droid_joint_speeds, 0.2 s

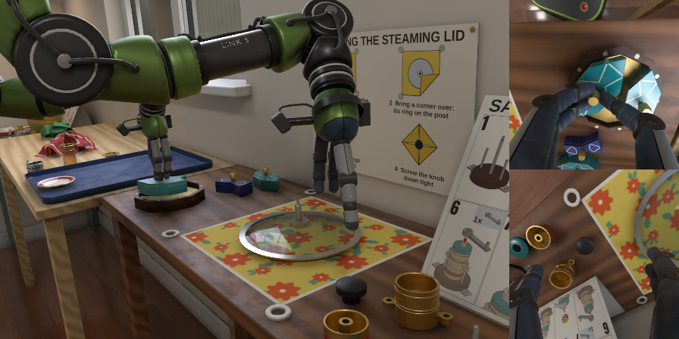R joints -7 24 74 -40 -107 -81, 598 -220 147, 0 0 -100, 18 98 0, 126, tips 0 -75 146, 12 74 147, -12 74 147. L joints 4 -11 108 -37 -100 -87, 375 301 86, 1 -5 -100, -22 97 -5, 5, tips 0 14 145, 12 -7 146, -12 -9 147. Torso joints 727. Base. Camera 348 -803 368, 22 94 -26, 97 -24 -7

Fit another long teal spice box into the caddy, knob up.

[0.00, 0.00, 0.00, 0.00, 0.00, 0.00, 0.00, 0.000, 0.000, 0.000, 0.000, 0.000, 0.000, 0.000, 0.000, 0.000, 0.00, 0.00, -0.01, 0.02, 0.03, -0.03, 1.00, 0.000, 0.000, 0.000, 0.000, 0.000, 0.000, 0.000, 0.000, 0.000, 0.000, 0.000, 0.000, 0.00]
